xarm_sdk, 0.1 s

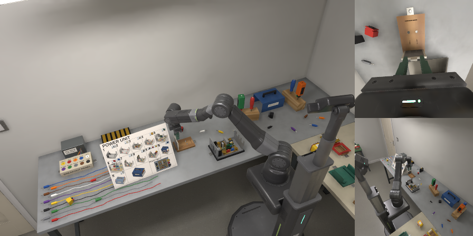R 546 448 115, 0 0 -100, -100 0 0, 32. Base. Camera -724 793 1470, 71 -20 -67, -34 -94 -8
arm.set_servo_cartesian([545.5, 448.0, 115.0, 179.8, -0.2, -90.0])
arm.set_gripper_position(245)
base.move(0.0, 0.0, 0.0)

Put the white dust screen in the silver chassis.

arm.set_servo_cartesian([545.5, 448.5, 99.8, 179.9, -0.1, -90.0])
base.move(0.0, 0.2, 0.0)
